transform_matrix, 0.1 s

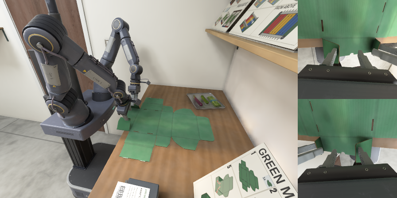R 335 -61 903, 0 40 -92, 1 -92 -40, 60. L 334 63 902, 0 -39 -92, 1 -92 39, 60. Base. Camera 593 -679 1381, -18 85 -50, 98 21 0
right matrix: 1.000 0.005 -0.001 0.335 0.005 -0.918 0.397 -0.061 0.002 -0.397 -0.918 0.903; gripper: 0.060
left matrix: 1.000 0.007 0.002 0.334 0.007 -0.921 -0.389 0.063 -0.001 0.389 -0.921 0.902; gripper: 0.060
base: 0.000 0.000 0.000

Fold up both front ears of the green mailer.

right matrix: 1.000 0.005 -0.002 0.336 0.005 -0.899 0.437 -0.054 0.000 -0.437 -0.899 0.873
left matrix: 1.000 0.007 0.002 0.335 0.007 -0.899 -0.437 0.056 -0.002 0.437 -0.900 0.872
